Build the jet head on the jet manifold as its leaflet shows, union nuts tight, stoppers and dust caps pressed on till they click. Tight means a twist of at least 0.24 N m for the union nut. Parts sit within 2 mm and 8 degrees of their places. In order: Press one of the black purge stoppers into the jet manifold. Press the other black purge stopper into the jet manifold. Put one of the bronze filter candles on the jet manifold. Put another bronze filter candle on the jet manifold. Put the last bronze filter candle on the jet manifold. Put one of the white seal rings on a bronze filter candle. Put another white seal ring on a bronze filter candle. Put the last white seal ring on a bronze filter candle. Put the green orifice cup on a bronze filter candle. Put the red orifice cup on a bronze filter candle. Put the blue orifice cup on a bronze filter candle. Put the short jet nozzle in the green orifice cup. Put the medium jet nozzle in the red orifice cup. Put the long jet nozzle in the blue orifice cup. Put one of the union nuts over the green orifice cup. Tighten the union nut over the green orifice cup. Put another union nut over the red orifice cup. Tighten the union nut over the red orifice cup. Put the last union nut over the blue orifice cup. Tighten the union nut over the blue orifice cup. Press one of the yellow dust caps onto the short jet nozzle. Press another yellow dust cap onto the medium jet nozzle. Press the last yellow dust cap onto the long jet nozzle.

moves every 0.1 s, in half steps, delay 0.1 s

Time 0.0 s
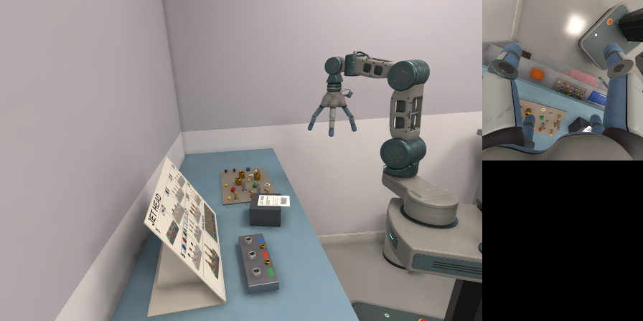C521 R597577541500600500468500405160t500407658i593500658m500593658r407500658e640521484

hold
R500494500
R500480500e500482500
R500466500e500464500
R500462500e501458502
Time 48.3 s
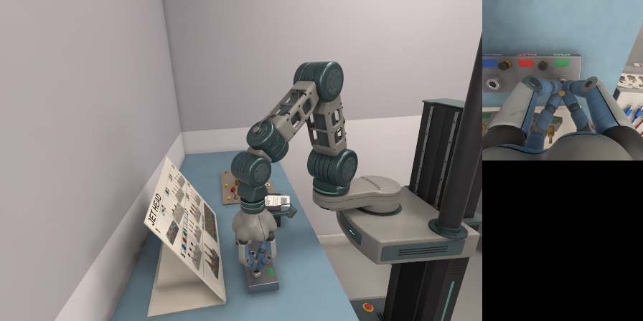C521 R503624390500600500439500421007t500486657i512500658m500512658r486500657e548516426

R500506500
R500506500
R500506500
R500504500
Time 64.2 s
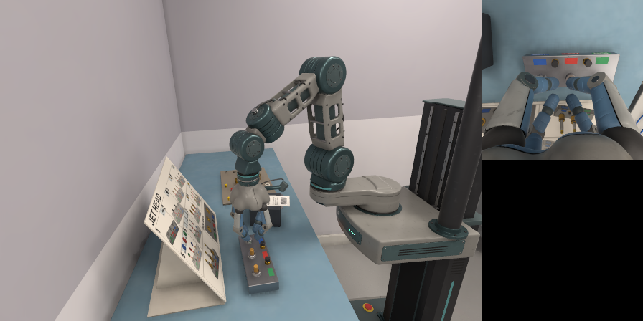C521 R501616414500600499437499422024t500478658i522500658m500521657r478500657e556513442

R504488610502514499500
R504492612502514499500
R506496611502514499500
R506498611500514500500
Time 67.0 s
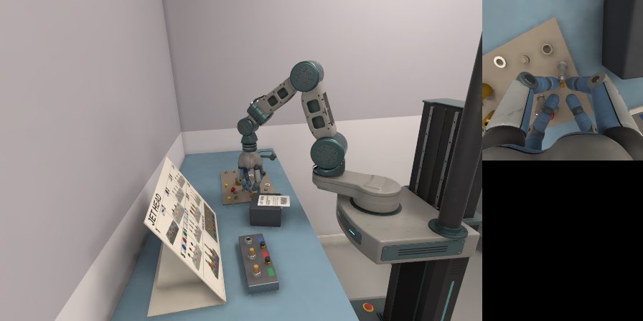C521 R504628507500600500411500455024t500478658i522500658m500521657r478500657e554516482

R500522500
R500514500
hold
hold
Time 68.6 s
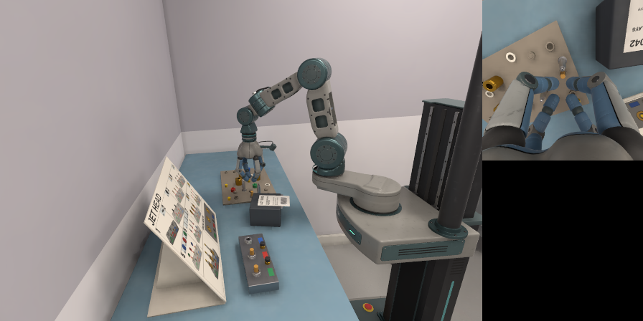C521 R504616507500600500411500455024t500478658i522500658m500521657r478500657e560514479

hold
R500520500
R502540499
R502556499
R500558500
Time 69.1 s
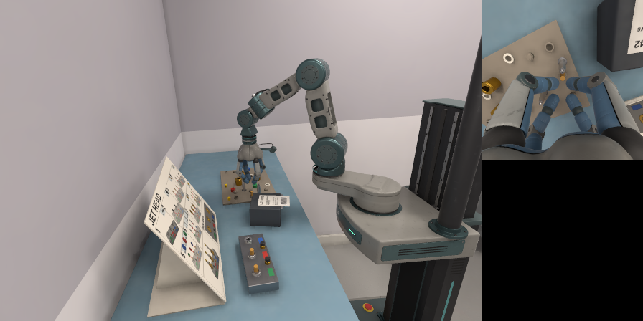C521 R504620507500600500411500455024t500478658i522500658m500521657r478500657e558515480

R500550500
R500538500
R502526499
R502518499
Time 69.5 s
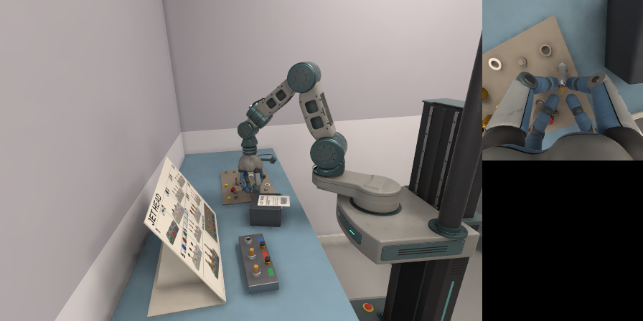C521 R504631507500600500411500455024t500478658i522500658m500521657r478500657e552517483

R500510500
hold
hold
hold
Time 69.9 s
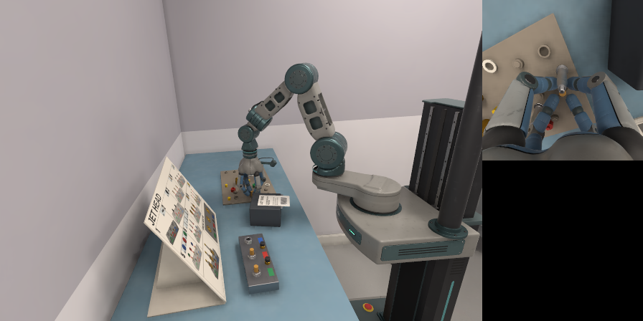C521 R504633507500600500411500455024t500478658i522500658m500521657r478500657e551518484

R500488500
R500476500
R500460500
R500450500
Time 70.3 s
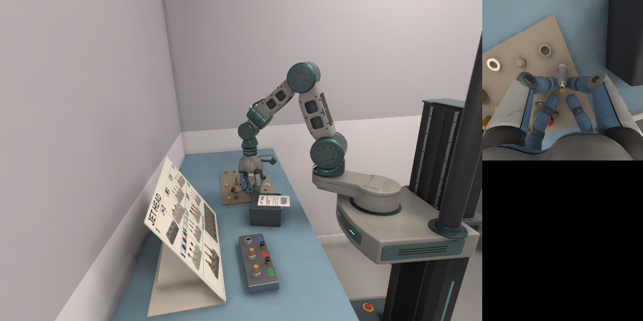C521 R504630507500600500411500455024t500478658i522500658m500521657r478500657e552517483

R500444500
R500446500
R500458500
R498472501
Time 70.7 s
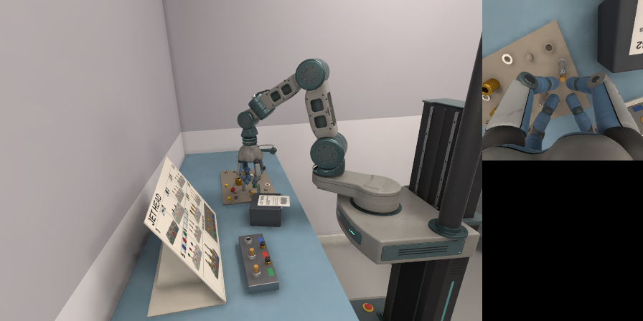C521 R504619507500600500411500455024t500478658i522500658m500521657r478500657e558515480

hold
R500496500
hold
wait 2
R500520500
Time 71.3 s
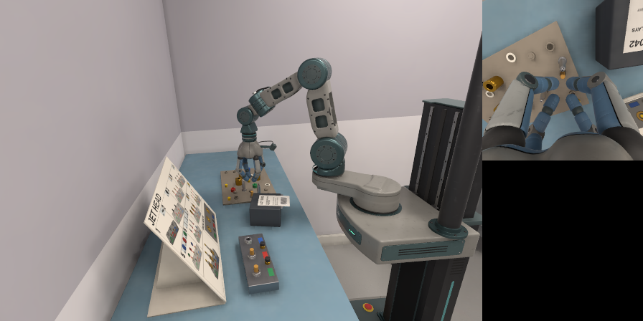C521 R504616507500600500411500455024t500478658i522500658m500521657r478500657e560514479

R500540500
R500554500
R500558500
R502550499
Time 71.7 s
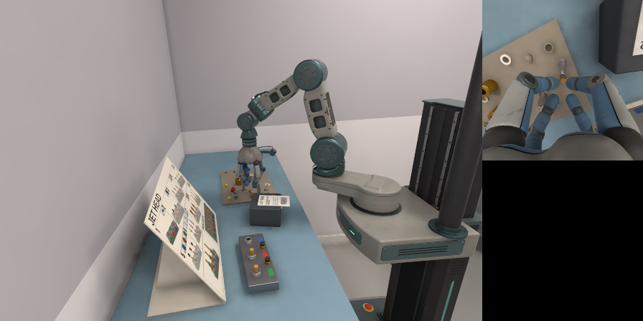C521 R504623507500600500411500455024t500478658i522500658m500521657r478500657e556515481

R502538499
R500526500
R500518500
R500510500
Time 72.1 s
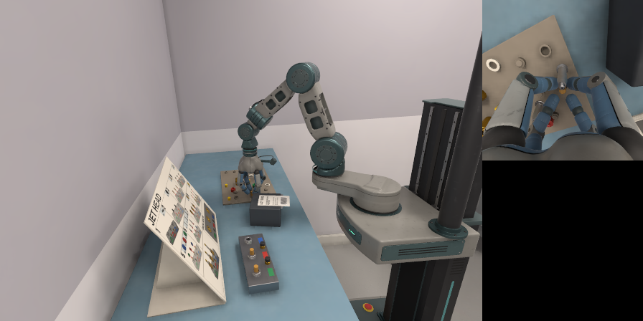C521 R504632507500600500411500455024t500478658i522500658m500521657r478500657e551517483

hold
hold
hold
R500488500
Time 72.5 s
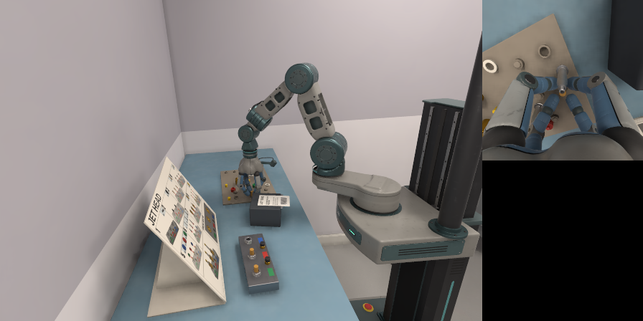C521 R504633507500600500411500455024t500478658i522500658m500521657r478500657e551518484

R500476500
R500460500
R500450500
R500444500
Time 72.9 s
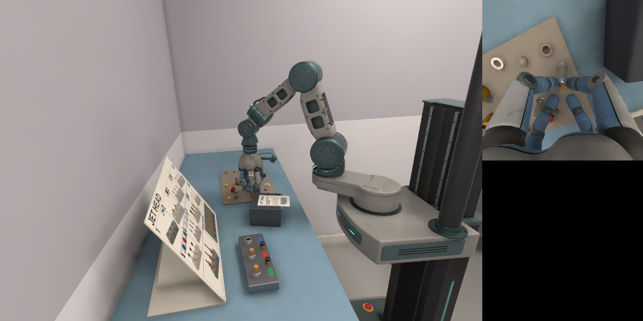C521 R504627507500600500411500455024t500478658i522500658m500521657r478500657e554516482

R500446500
R500458500
R497474500
R497488500
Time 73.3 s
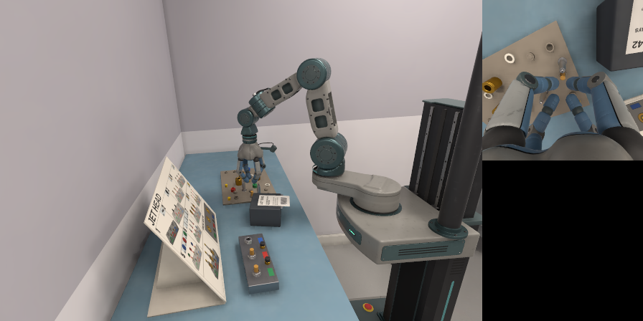C521 R504617507500600500411500455024t500478658i522500658m500521657r478500657e559515479

R500496500
hold
hold
hold
R500520500
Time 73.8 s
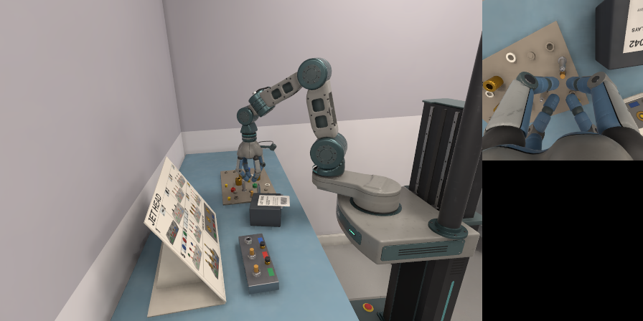C521 R504616507500600500411500455024t500478658i522500658m500521657r478500657e560514479

R500540500
R500554500
R500556500
R500550500
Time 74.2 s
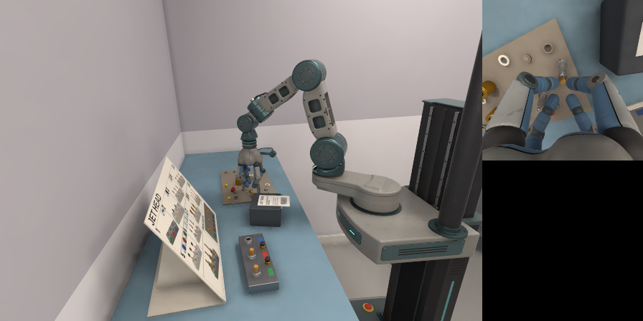C521 R504625507500600500411500455024t500478658i522500658m500521657r478500657e556515481

R500538500
R500526500
R502518499
R500510500
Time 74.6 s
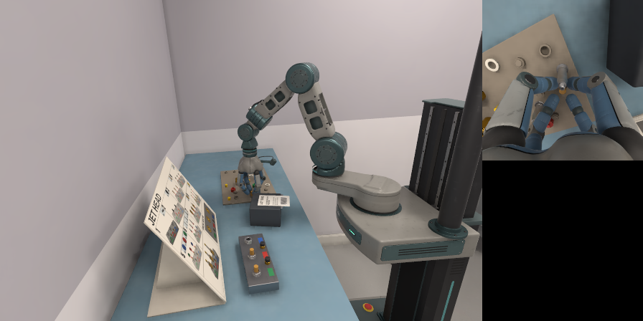C521 R504632507500600500411500455024t500478658i522500658m500521657r478500657e551517483

hold
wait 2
Rt500506500i495500500m500495500r505500500
hold
Rt500506500i495500500r505500500
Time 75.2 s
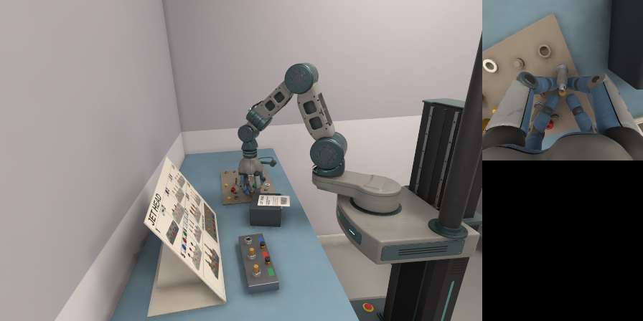C521 R504633507500600500411500455022t500479658i521500658m500521657r479500657e550518484

Rt500506500i494500500m500495500r505500500
Rt500506500i495500500m500495500r505500500
Rt500506500i494500500m500495500r505500500
Rt500501499i499500500m500500499r505500500
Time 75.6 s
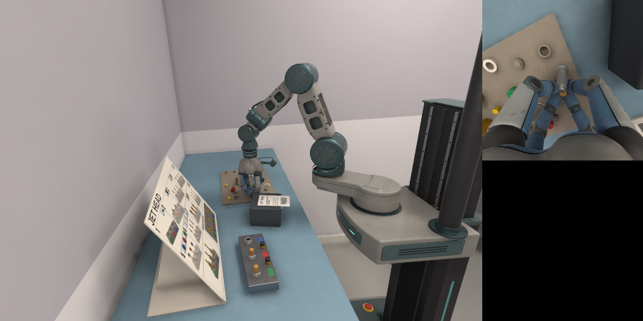C521 R504633507500600500411500455009t500487658i515500658m500515658r485500658e550518484

Rt500504497i495500497m500495497r504500497
Rt500508495i489500493m500489494r510500494
Rt500512494i483500490m500483491r514500491
hold
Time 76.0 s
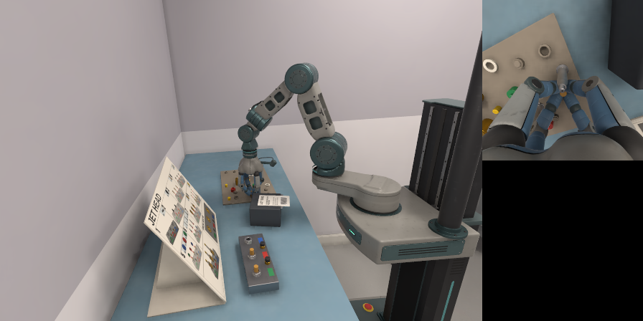C521 R504633507500600500411500455008t500488658i513500658m500515657r487500657e550518484

Rr514500492
Ri485500492
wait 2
R500490500
R500476500
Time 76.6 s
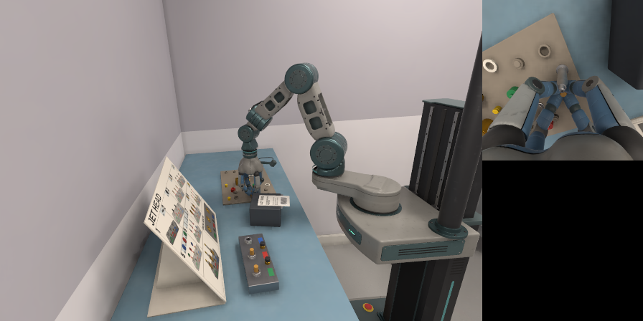C521 R504633507500600500411500455006t500489657i513500657m500514657r487500657e550518484

R500464500
R500456500
R499446498e535490491
R499438493
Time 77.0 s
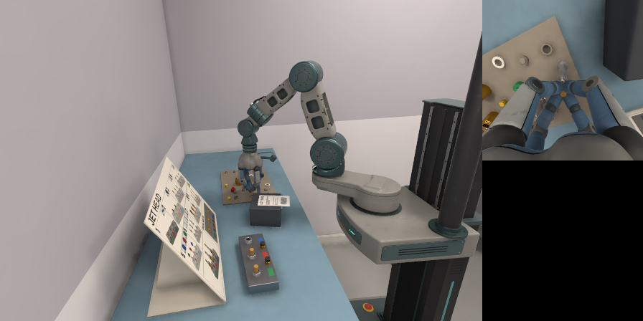C521 R504626507500600500411500455006t500489657i513500657m500514657r487500657e555516481

R499442474499496498500
R495452449500492500500
R493466421500488500500
R492474404499484498500
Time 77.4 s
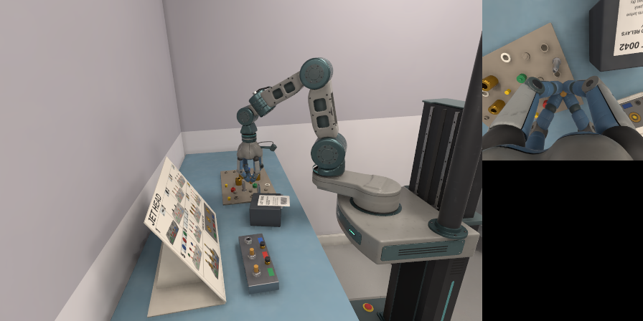C521 R504614502500600500412500452006t500489657i513500657m500514657r487500657e562514477

R492484396499484498500
R490490393500484500500
R493494393500484500500
R493496393499482498500
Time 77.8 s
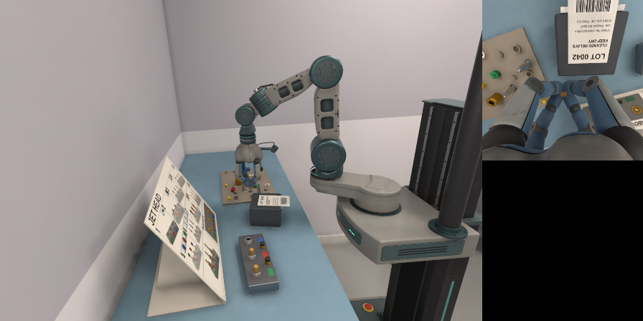C521 R502610480500600500418500443006t500489657i513500657m500514657r487500657e566513468

R491500392499482498500
R490500393498484501500
R491502392498484501500
R493502393499482498500
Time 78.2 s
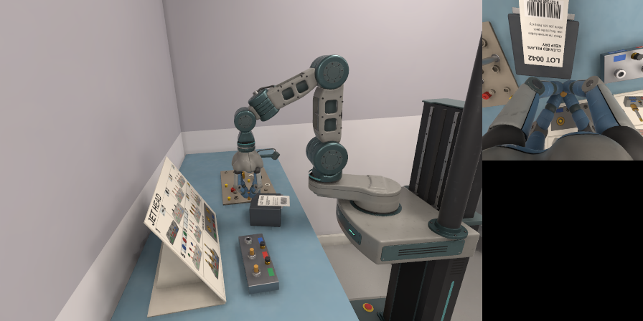C521 R500610457500600500426500433006t500489657i513500657m500514657r487500657e565513461

R492504396499482498500
R490506403500484500500
R493506424498488501500
R496506446498492501500
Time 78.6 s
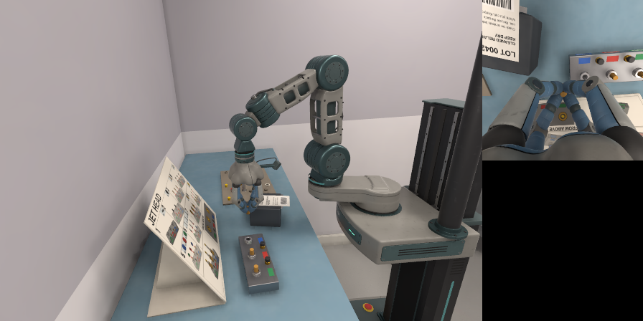C521 R499611435500600501435501424006t500489657i513500657m500514657r487500657e561513453

R497508463498494501500
R498510467
R498510476499496498500
R498506489
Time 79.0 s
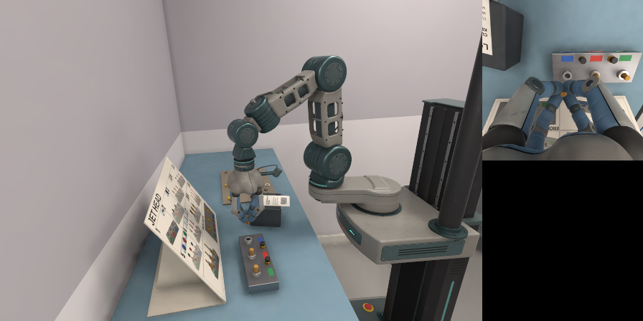C521 R498613426500600500438500421006t500489657i513500657m500514657r487500657e558513448

hold
R500500500
hold
hold
hold
